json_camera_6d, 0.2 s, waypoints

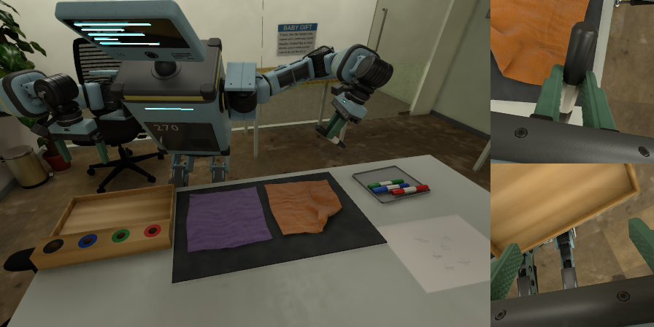R -483 -16 749, 0 84 55, -100 -4 7, 110. L 270 -99 793, -41 74 54, -12 -63 76, 20. Base. Camera 1351, -2 -83 -55
{"right": {"position": [-0.483, -0.016, 0.749], "rotation": [-0.084, 0.547, -0.833, -0.996, -0.042, 0.073], "gripper": 0.110}, "left": {"position": [0.270, -0.099, 0.793], "rotation": [-0.906, -0.243, -0.347, -0.124, -0.632, 0.765], "gripper": 0.020}, "base": [0.000, 0.000, 0.000]}

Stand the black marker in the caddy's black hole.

{"right": {"position": [-0.483, -0.016, 0.749], "rotation": [-0.084, 0.547, -0.833, -0.996, -0.041, 0.073], "gripper": 0.110}, "left": {"position": [0.216, -0.090, 0.775], "rotation": [-0.851, -0.354, -0.388, -0.083, -0.638, 0.765], "gripper": 0.016}, "base": [0.000, 0.000, 0.000]}
